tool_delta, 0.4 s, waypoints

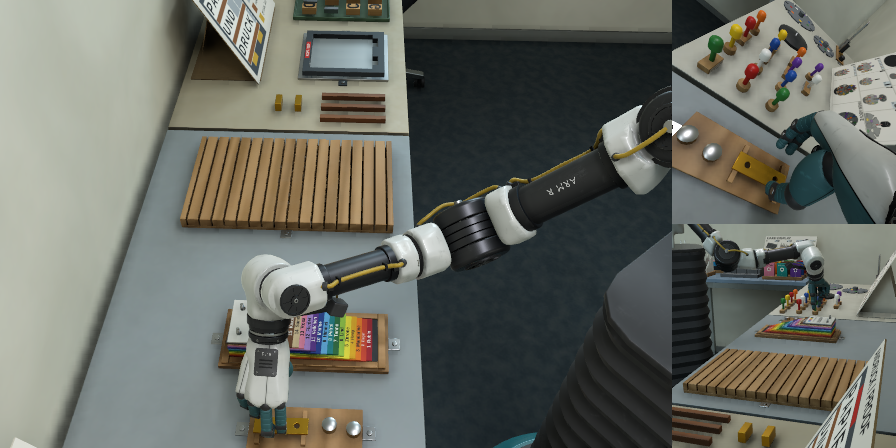R -91 974 493, 0 100 0, -8 0 -100, 42, tips 15 18 125, 24 75 126, 6 75 126, -10 40 66, -21 39 60. Base. Camera 1853, 0 74 68, 100 0 0

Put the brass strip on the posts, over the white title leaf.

R501500555500500501499t500500500i500500500m500500500r500500500l500500500 B500500500
